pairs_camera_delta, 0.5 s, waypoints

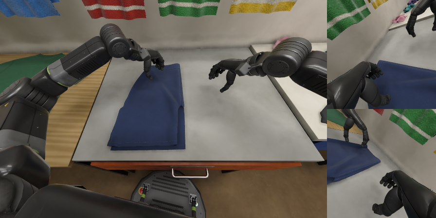R 226 -110 502, -10 49 86, -38 -82 42, 60, tips 14 9 124, 21 84 125, 4 84 125, -12 85 122, -27 87 109. L -36 -168 548, 17 53 83, -63 71 -32, 60, tips 15 -10 124, 21 -84 126, 4 -84 125, -13 -85 122, -28 -87 109. Base. Head 11 49. Camera 631, -3 -54 -84

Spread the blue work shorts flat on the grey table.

R: position x=-2 y=-1 z=+0 rotation rx=-0.1 ry=+0.1 rz=-0.1 grip=+1 thumb thumb_x=+0 thumb_y=+0 thumb_z=+0 index index_x=+0 index_y=+0 index_z=+0 middle middle_x=+0 middle_y=+0 middle_z=+0 ring ring_x=+0 ring_y=+0 ring_z=+0 little little_x=+0 little_y=+0 little_z=+0 | L: position x=-2 y=+0 z=+1 rotation rx=+0.0 ry=+0.1 rz=-0.1 grip=+1 thumb thumb_x=+0 thumb_y=+0 thumb_z=+0 index index_x=+0 index_y=+0 index_z=+0 middle middle_x=+0 middle_y=+0 middle_z=+0 ring ring_x=+0 ring_y=+0 ring_z=+0 little little_x=+0 little_y=+0 little_z=+1 | base forward=+7 left=+8 turn_left=+10.8 | head pan=+0.0 tilt=-0.1
